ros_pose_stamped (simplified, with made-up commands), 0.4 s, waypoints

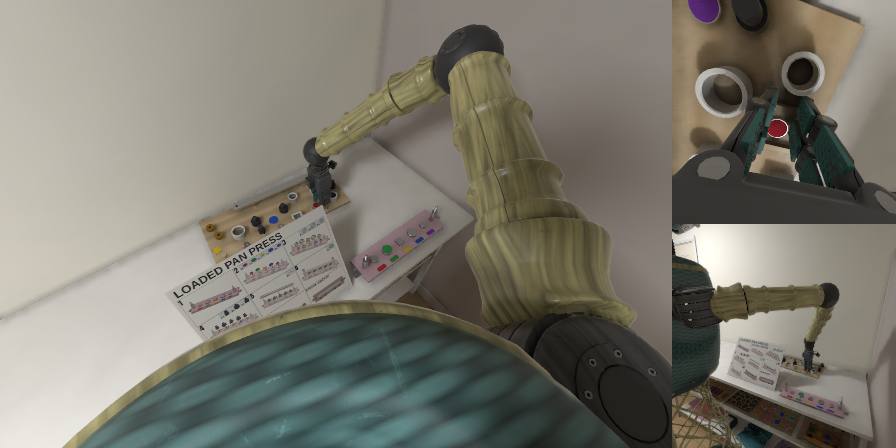R 796 -216 35, 0 -3 -100, -98 -21 0, 24. Base. Head -20 54. Camera 117 -26 847, 55 -20 -81, -34 -94 0
pose: {position: {x: 0.7963, y: -0.2162, z: 0.0350}, orientation: {x: 0.777, y: -0.629, z: 0.010, w: 0.010}}
gripper: {position: 0.0242}
base: {forward: 0.0000, left: 0.0000, turn_left: 0.000}
head: {pan: -0.351, tilt: 0.948}

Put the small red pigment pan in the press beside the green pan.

pose: {position: {x: 0.7958, y: -0.2115, z: 0.0478}, orientation: {x: 0.771, y: -0.624, z: 0.100, w: 0.076}}
gripper: {position: 0.0344}
base: {forward: 0.0002, left: 0.0000, turn_left: 0.000}
head: {pan: -0.353, tilt: 0.947}
